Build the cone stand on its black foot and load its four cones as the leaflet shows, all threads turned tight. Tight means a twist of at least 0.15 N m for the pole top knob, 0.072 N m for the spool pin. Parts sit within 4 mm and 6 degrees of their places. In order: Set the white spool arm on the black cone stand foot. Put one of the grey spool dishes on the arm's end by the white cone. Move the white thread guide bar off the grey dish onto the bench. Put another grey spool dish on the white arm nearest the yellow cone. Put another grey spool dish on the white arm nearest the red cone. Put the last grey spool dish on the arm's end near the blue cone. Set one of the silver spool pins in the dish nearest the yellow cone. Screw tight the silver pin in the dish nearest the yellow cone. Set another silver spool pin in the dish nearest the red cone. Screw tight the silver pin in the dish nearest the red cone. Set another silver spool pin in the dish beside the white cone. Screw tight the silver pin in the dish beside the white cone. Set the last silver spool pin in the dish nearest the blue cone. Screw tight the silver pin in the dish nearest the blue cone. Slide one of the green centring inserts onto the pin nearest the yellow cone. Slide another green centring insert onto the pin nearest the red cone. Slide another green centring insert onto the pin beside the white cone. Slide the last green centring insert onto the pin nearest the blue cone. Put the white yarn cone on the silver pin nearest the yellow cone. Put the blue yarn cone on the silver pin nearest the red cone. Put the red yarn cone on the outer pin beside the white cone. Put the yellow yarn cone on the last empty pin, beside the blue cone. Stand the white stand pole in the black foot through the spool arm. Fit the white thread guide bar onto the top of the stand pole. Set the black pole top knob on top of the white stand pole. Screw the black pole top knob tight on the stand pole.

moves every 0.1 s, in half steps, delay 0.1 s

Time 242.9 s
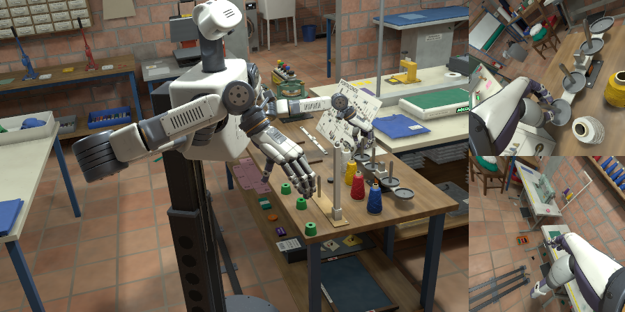C526 R517624467500600500582500443096t515488623i521606624m504606625r487607622l472604602e417596465 L620714688500600500402500518015t515469624i524438625m507438625r490460560l478460555e515671700

L500500500500386498500r500500504l500500502
L502498500502384500500r500500502
L502502500502382502500r500500502
L502502498500382502500r500500501l500500502
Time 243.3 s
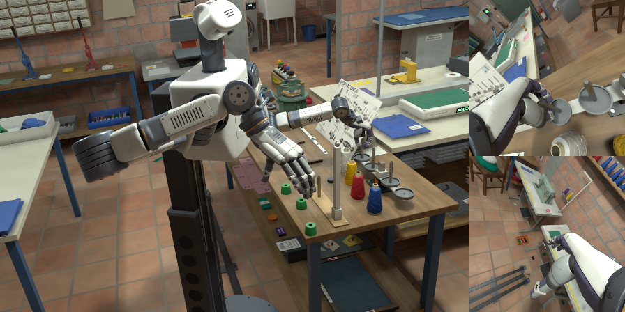C526 R517624467500600500582500443096t515488623i521606624m504606625r487607622l472604602e417596465 L620714688501600500417500444016t515469624i523438625m507438625r490459565l478461557e520683681

L500502498500382502500
L500500498500382502500
L500500498500382502500l501500501
L502500498500382502500e604464424
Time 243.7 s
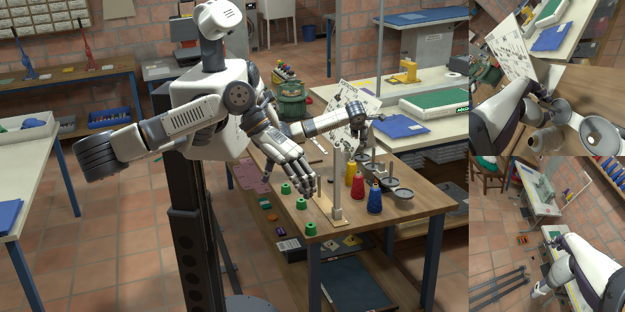C526 R517624467500600500582500443096t515488623i521606624m504606625r487607622l472604602e417596465 L620714688501600499481500402016t515469624i523438625m507438625r490460566l478461559e536684662

L502500498501384504500
L501500496501414504500
hold
L498500498500490502500
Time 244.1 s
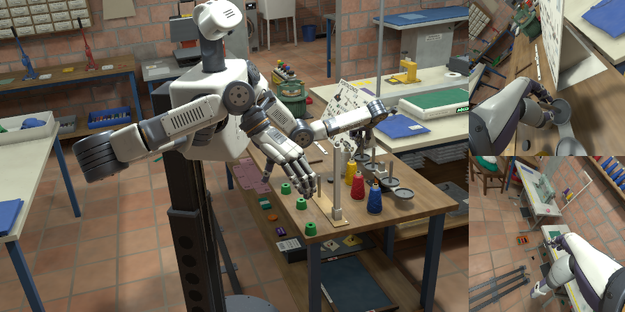C526 R517624466500600500582500443096t515488623i521606624m504606625r487607622l472604602e417596465 L621714688501600500543500410016t515469624i523438625m507438625r490460566l479461560e549677654

hold
hold
hold
hold
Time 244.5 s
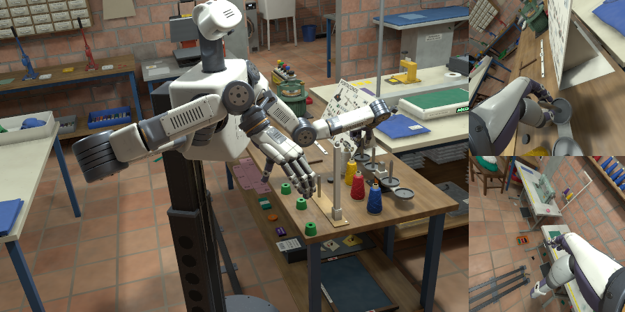C526 R517624467500600500582500443096t515488623i521606624m504606625r487607622l472604602e417596465 L620714688500600500547500412016t515469624i523438625m507438625r490460566l479461560e551676653

hold
L500500502
hold
hold
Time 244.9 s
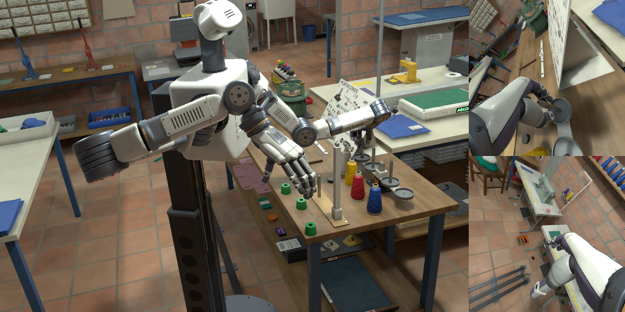C526 R517624467500600500582500443096t515488623i521606624m504606625r487607622l472604602e417596465 L620714688500600500547500412016t515469624i523438625m507438625r490460566l479461560e551676654

hold
L500500500500502500500t500496500i500504500m500504500
L500500500500506500500
L500502500500508500500t500496500i500504500m500504500
L498502500500510500500t500496500i500504500m500504500
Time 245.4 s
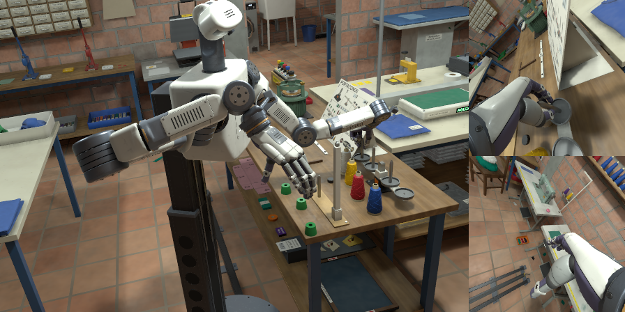C526 R517624467500600500582500443096t515488623i521606624m504606625r487607622l472604602e417596465 L621714688500600500544500410010t515466624i523441625m507441625r490460566l479461560e550677654

L498502500500508500500t500501500i500504500m500504500
L498502500500510500500i500505500m500499500
L500502500500516500500t500499500i500502500m500501500
L500502500500530500500t500491498i500502499m499503499r500500499l500500499
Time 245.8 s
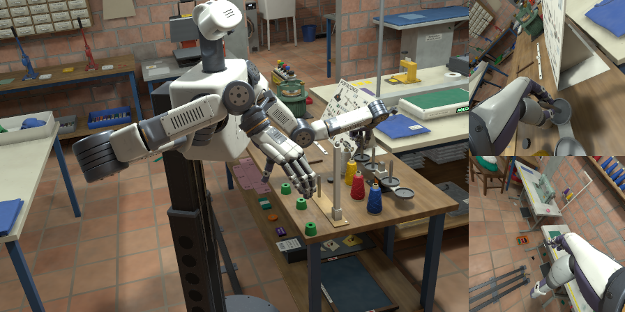C526 R517624467500600500582500443096t515488623i521606624m504606625r487607622l472604602e417596465 L620714688500600500539500408008t515467624i524445626m507442625r490460566l479461560e548678655

L502500500500560500500t501487497i499504498m499506498r500500497l500500497
L500500500500592500500t501487496i499505497m499506497e421536558
L498500500500610500500t500488496i498506498m500506497r500500497
L498500500500614500500t500487495m500507496r500500497l501499498
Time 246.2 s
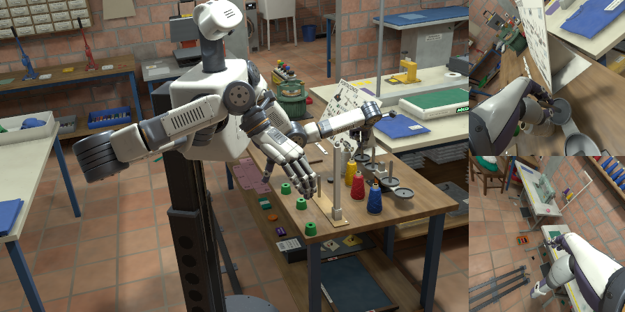C526 R517624466500600500582500443096t515488623i521606624m504606625r487607622l472604602e417596465 L621714688500600500494500400004t516463624i524445625m506444625r490460563l479461557e535684664

L498500502500616500500t500486495i498507498m500508497l501499498
L500498502500616500500t500485495i499508497r500500497l501499498e419488601
L500498502500616500500r500500497l500500498
L500498500498616498500t499485494m500508496l500500498
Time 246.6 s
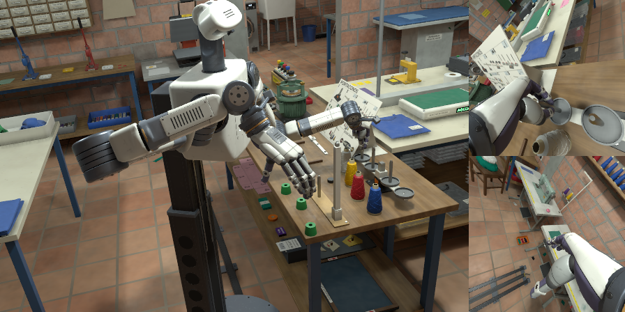C526 R517624467500600500582500443096t515488623i521606624m504606625r487607622l472604602e417596465 L620714688499600501426500432003t516463624i524445625m506444625r490460560l479460555e520683682

L500500500498614498500i498506497r500499497l500500498
L500500500498614500500
L500500502498612500500m499508496l500499498
L502498502498612500500e526432562
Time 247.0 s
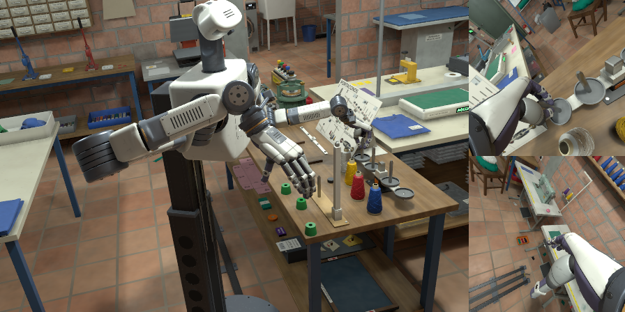C526 R517624467500600500582500443096t515488623i521606624m504606625r487607622l472604602e417596465 L620715688499600501400500493003t516463624i524446624m507444625r490459557l479460552e515674696

L502500502498608498500r499499499
L502498502498608498500
L502500502498610500500
L502498500500614500500
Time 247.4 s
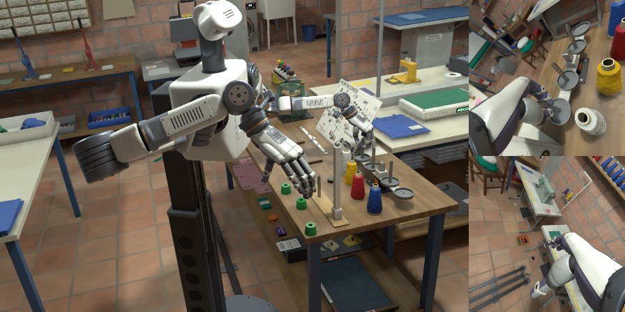C526 R517624467500600500582500443096t515488623i521606624m504606625r487607622l472604602e417597465 L620715688500600501428499569003t516463624i523446624m506444625r490458556l478459551e526661704

L502498500500614500500
L500500500500612500500
L500498500500580500500
L500498498500540500500
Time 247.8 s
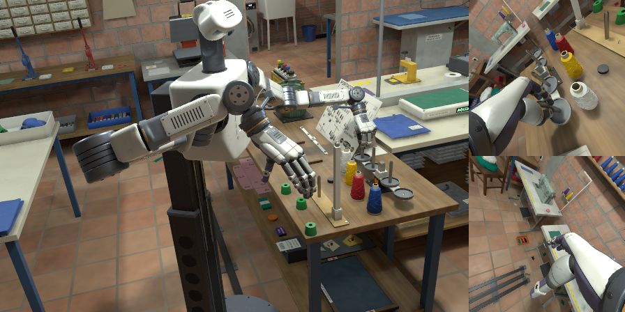C526 R517624467500600500582500443096t515488623i521606624m504606625r487607622l472604602e417597465 L620714689501600500494500600003t516463624i523446624m506444625r490458556l478459551e546655696

hold
Lt498485494i499505498r500499499
hold
Lt497489496i499503499m500506497
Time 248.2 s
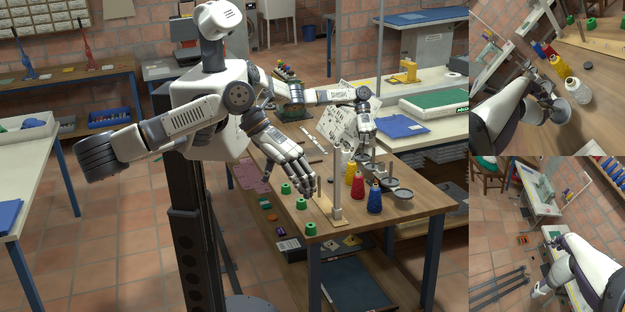C526 R517624467500600500582500443096t515488623i521606624m504606625r487607622l472604602e417597465 L620714689501600500503500600003t516463624i523446624m506444625r490458556l478459551e547655696

Lt498491498i499502500m500505498
L502500500500498500500t499496499i500501500m500502499
L502500500500494500500t501500500i500499500m500499500
L500500500500486500500t500502499i500497499m500497500
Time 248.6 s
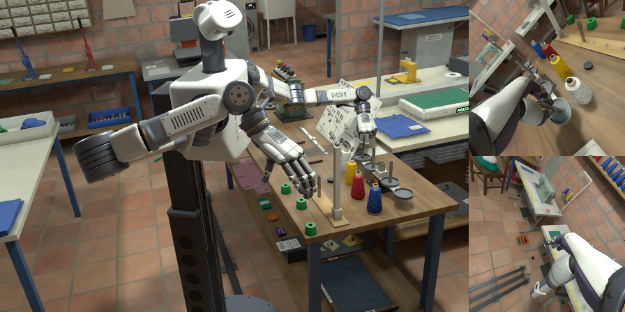C526 R517624467500600500582500443096t515488623i521606624m504606625r487607622l472604602e417597465 L620714689501600500502500600005t515465624i523445625m506444625r490457556l478459551e547655696

L500500498500476500500t500503500i500496500m500496500
L500502500500446500500i500497500
L500502500500412500500t500501500
L498500500500390500500
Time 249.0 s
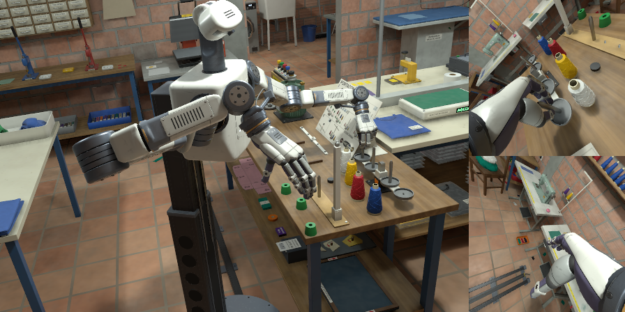C526 R517624466500600500582500443096t515488623i521606624m504606625r487607622l472604602e417597465 L621715688500600501477499597012t515468624i523442625m506440625r490457556l478459551e537658701

L498498500500384500500i500498500m500499500r500501504l500500502e393528534
L500498500500386498500i500497500m500498500r500501503l500501503e408540509
L500500498500390498500t500501500r500502507l501502506e426552483
L500500498500392498500r500501504l501502505
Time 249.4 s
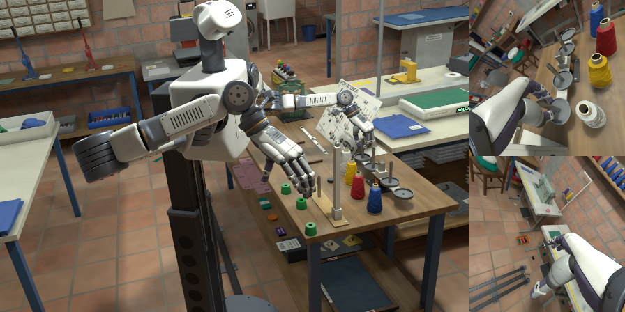C526 R516624467500600500582500443096t515488623i521606624m504606625r487607622l472604602e417596465 L620714688499600501422499562013t516468624i523440625m506439625r490458558l478459553e523663705

L500500500500390498500l500500503e464560452
L502500502500388498500r500500502l500500502
L502502500500384500500r500500502l500500502
L502502500500382500500i500499500r500500502l501501502
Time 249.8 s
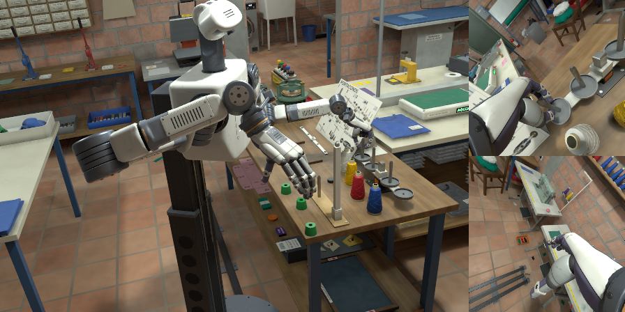C526 R517624467500600500582500443096t515488623i521606624m504606625r487607622l472604602e417596465 L620714688500600500400500494015t516469624i523438625m506438625r490459563l478460557e514674696

L502502498500382502500r500500502
L502500500502382502500
L502500498502382502500
L500502498500382502500i500500501r500500501
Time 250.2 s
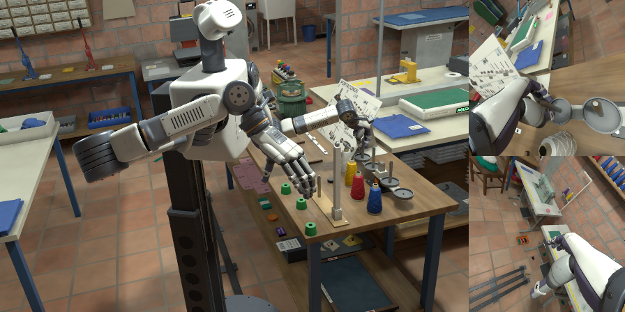C526 R517624466500600500582500443096t515488623i521606624m504606625r487607622l472604602e417596465 L620714689501600500441500419016t516469624i523438625m506438625r490459565l479461559e526685672

L499502496500382502500e598482413
L502500498501382504500
L502500498501382504500
L501500496501406504500
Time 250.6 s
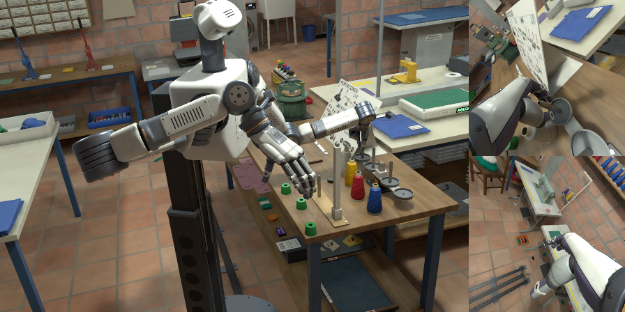C526 R517624467500600500582500443096t515488623i521606624m504606625r487607622l472604602e417596465 L620714689501600500516500401016t515469624i523437626m506438625r490460566l479461559e544680656

L499498496500448502500
hold
L498498498
hold
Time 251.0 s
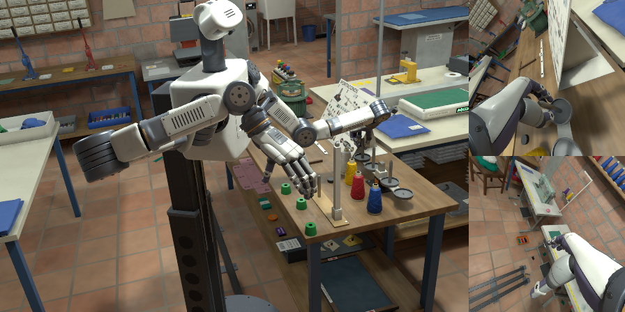C526 R517624467500600500582500443096t515488623i521606624m504606625r487607622l472604602e417596465 L620714689501600500547500412016t515469624i523437626m506438625r490459566l479461559e550676653

hold
hold
L502500500500502500500t500496500i500506500m500504500
L502500500500506500500
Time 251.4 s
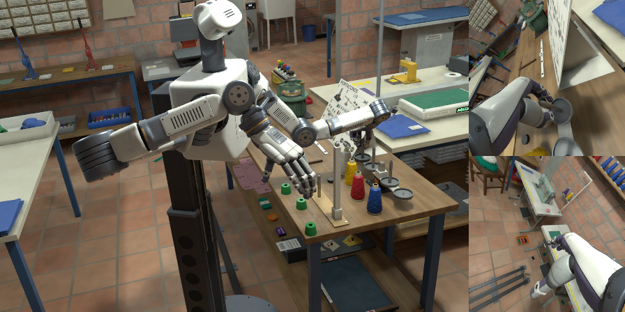C526 R517624467500600500582500443096t515488623i521606624m504606625r487607622l472604602e417596465 L620714688500600500547500412016t515469624i523438626m506438625r490459566l479461559e550676653

L500500500500508500500i500506499m500504500
L500502500500510500500t499496500i500506499m500505500
L502502500500510500500t499501500i500501499
L502502500500510500500i500501500m500505500
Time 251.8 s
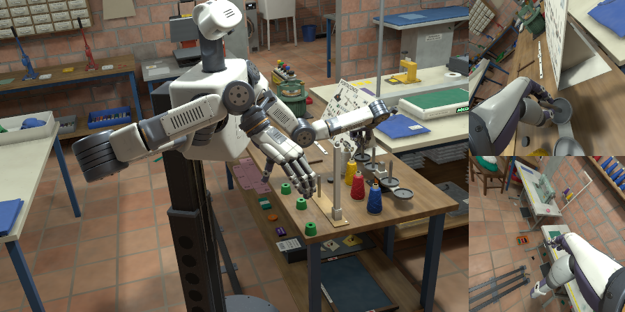C526 R517624467500600500582500443096t515488623i521606624m504606625r487607622l472604602e417596465 L621714688500600500542500409007t515466624i524443626m506443625r490459566l479461559e549677654

L502500500500516500500m500505500
L500500500500528500500t501493499i499504499m500502499r500500499
L500500500500560500500t501487496i499507497m500503497r500500497l500500498
L500502498500592500500t502485495i498508497m500504496l501500497e423538555
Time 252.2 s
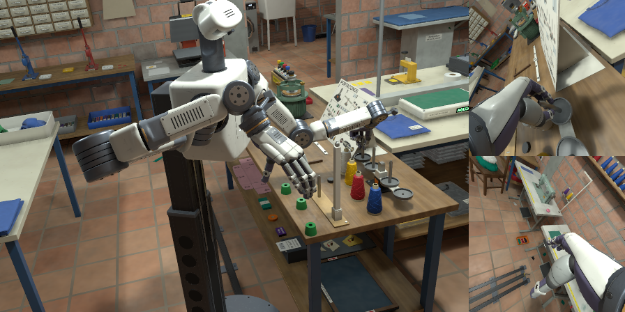C526 R517624467500600500582500443096t515488623i521606624m504606625r487607622l472604602e417596465 L621714688500600500528500404005t515465624i524443626m506446625r490459566l479461559e544680656

L500500498500610500500t501489496r500500497
L498500500500614500500t501489496i498509497m500504498r500500497l501499497
L500500500500614500500t501488496i498511496m500505498
L500500498500616500500t501486495r500500497l500500498e421490598
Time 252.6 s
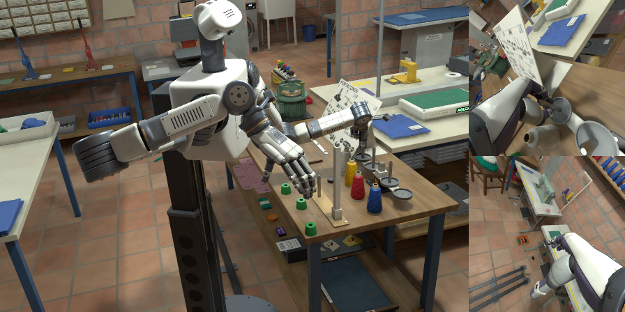C526 R517624467500600500582500443096t515488623i521606624m504606625r487607622l472604602e417596465 L621715688500600500458500409003t515463623i524443626m506447624r490460562l479461556e527685671

L502500498500614500500r500500497l500500498
L499500496498614500500t502486495l500500498
L499500496498614500500t502488496i498510497m499504498r500499497l500499498
L501500494498616500500t502487496m499505498
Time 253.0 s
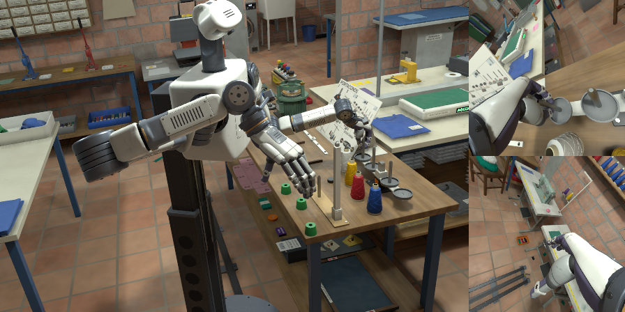C526 R517624467500600500582500443096t515488623i521606624m504606625r487607622l472604602e417596465 L621715689500600501406500465002t514463623i524443625m506447624r490460559l479460553e516678691

L501500494498612500500t503485495i497510496l500499499
L501498496498612500500r499499499l500499499
L501500496498608500500e543450533
L501498496498610498500
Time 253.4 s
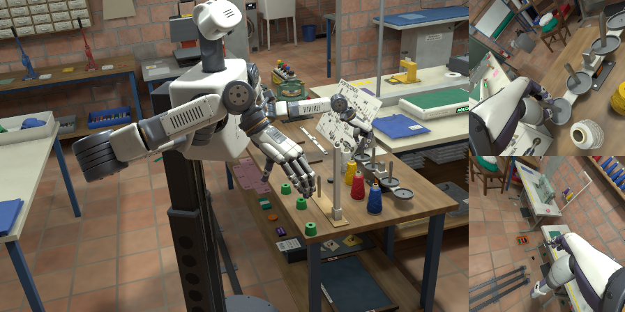C526 R517624467500600500582500443096t515488623i521606624m504606625r487607622l472604602e417596465 L621715689499600501405499530002t514464624i524445625m505448624r490459557l478459552e517667703

L501498496498612498500r500499499l500499499
L501498496498614500500
L501498496500616500500
L501498496500612500500
